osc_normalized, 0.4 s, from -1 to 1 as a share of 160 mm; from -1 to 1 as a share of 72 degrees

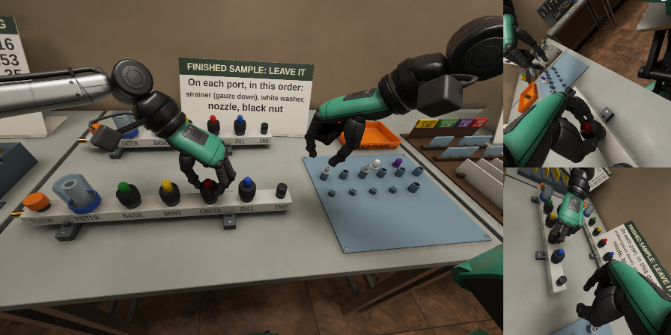R 371 -260 175, 0 0 -100, 82 57 0, 13, tips 15 27 124, 15 66 125, 6 44 74, -10 40 66, -22 39 60. L 428 -43 92, 0 1 -100, 44 90 1, 28, tips 13 -24 124, 24 -68 125, 5 -68 124, -10 -40 59, -21 -40 54. Base. Head -19 36. Camera 149 -28 408, 67 -26 -69, -32 -95 5

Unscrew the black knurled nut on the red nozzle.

[0.000, 0.000, 0.000, 0.000, 0.000, 0.000, 0.74, 0.000, 0.000, 0.000, 0.000, 0.000, 0.000, 0.000, 0.000, 0.000, 0.000, 0.000, 0.000, 0.000, 0.000, 0.000, -0.007, -0.004, 0.011, -0.007, 0.010, 0.539, 0.71, -0.001, 0.056, 0.044, 0.004, -0.028, 0.015, 0.002, -0.028, 0.015, -0.006, -0.004, -0.003, -0.002, -0.005, -0.011, 0.000, 0.000, 0.000, 0.000, 0.000]
